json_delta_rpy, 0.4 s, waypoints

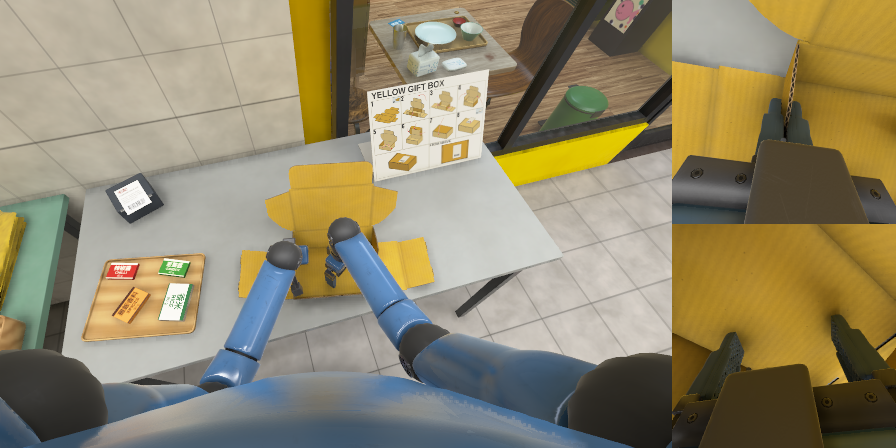R 467 -16 799, 0 0 -100, 78 -62 0, 94. L 501 127 831, 46 3 -89, 8 -100 0, 8. Base. Camera 96 1 1683, 51 0 -86, 1 -100 0

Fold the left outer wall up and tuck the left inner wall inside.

{"right": {"position": {"x": -7.7, "y": -23.8, "z": 71.9}, "rotation": {"roll": 0.2, "pitch": -0.4, "yaw": 17.5}, "grip": 0.54}, "left": {"position": {"x": -9.6, "y": -0.9, "z": -13.8}, "rotation": {"roll": 0.0, "pitch": 1.1, "yaw": -0.1}, "grip": 0.00}, "base": {"forward": 0.0, "left": -0.1, "turn_left": 0.0}}
